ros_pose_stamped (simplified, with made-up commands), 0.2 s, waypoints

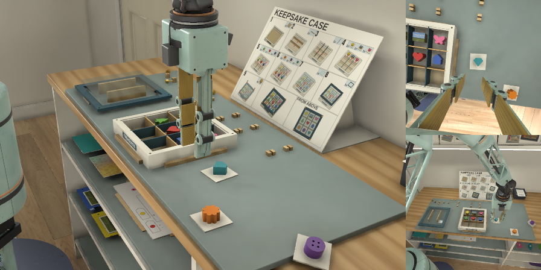R -29 -703 104, 1 1 -100, -63 -77 -1, 50. Base. Camera -879 -1059 546, 84 33 -43, 37 -93 0
pose: {position: {x: -0.0289, y: -0.7034, z: 0.1041}, orientation: {x: -0.942, y: 0.336, z: -0.005, w: 0.006}}
gripper: {position: 0.0499}
base: {forward: 0.0000, left: 0.0000, turn_left: 0.000}

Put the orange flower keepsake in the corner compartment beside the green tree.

pose: {position: {x: -0.1145, y: -0.7588, z: 0.1041}, orientation: {x: -0.941, y: 0.337, z: 0.001, w: -0.001}}
base: {forward: 0.0003, left: 0.0004, turn_left: 0.000}
